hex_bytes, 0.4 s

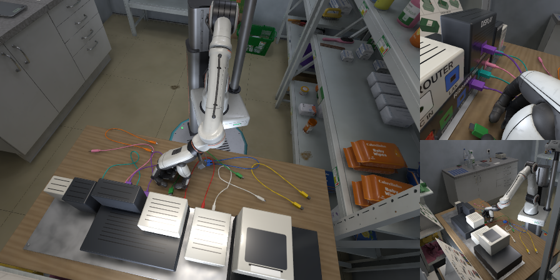R -112 793 312, -6 90 -42, -99 0 14, 10, tips 25 44 154, 25 90 156, 9 61 103, -14 57 92, -30 56 83. Base. Camera 810, 5 82 57, 100 -5 0

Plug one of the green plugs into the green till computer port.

7E67F67D8800800800E5E7FE81E7F08007EE7F38018138107F47FE8167FD7F181E800800800
